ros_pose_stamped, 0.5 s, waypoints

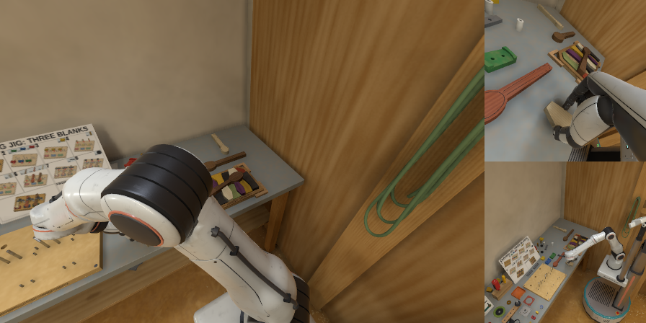R 492 256 18, 0 0 -100, 21 -98 0, 25, tips 22 34 177, 21 97 178, 9 62 96, -14 58 85, -30 57 77. Base. Camera 15 117 671, 66 -36 -66, -48 -88 0
pose: {position: {x: 0.4918, y: 0.2565, z: 0.0180}, orientation: {x: -0.994, y: -0.106, z: -0.001, w: 0.002}}
gripper: {position: 0.0247}
thumb: {thumb_x: 0.0216, thumb_y: 0.0336, thumb_z: 0.1767}
index: {index_x: 0.0212, index_y: 0.0974, index_z: 0.1783}
middle: {middle_x: 0.0095, middle_y: 0.0618, middle_z: 0.0955}
ring: {ring_x: -0.0136, ring_y: 0.0576, ring_z: 0.0851}
little: {little_x: -0.0300, little_y: 0.0571, little_z: 0.0769}
base: {forward: 0.0000, left: 0.0000, turn_left: 0.000}

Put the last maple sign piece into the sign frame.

pose: {position: {x: 0.5093, y: 0.2151, z: 0.0657}, orientation: {x: -0.994, y: -0.107, z: 0.000, w: 0.019}}
gripper: {position: 0.0097}
thumb: {thumb_x: 0.0225, thumb_y: 0.0452, thumb_z: 0.1747}
index: {index_x: 0.0226, index_y: 0.0856, index_z: 0.1760}
middle: {middle_x: 0.0095, middle_y: 0.0628, middle_z: 0.0897}
ring: {ring_x: -0.0148, ring_y: 0.0602, ring_z: 0.0804}
little: {little_x: -0.0301, little_y: 0.0583, little_z: 0.0734}
base: {forward: -0.0001, left: -0.0001, turn_left: 0.000}
